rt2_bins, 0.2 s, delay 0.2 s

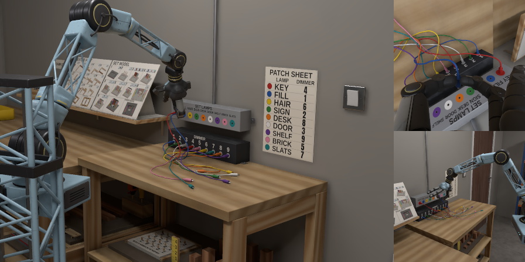R 864 -129 198, 41 10 -91, 70 59 39, 4, tips 0 -17 157, 30 120 161, 0 10 161, -30 126 155. Base. Camera -1297 -1089 573, 91 37 -19, 38 -93 1

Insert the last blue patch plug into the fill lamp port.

0 151 147 121 136 122 157 255 128 128 128 128 128 128 128 128 128 128 128 128 128 128 128
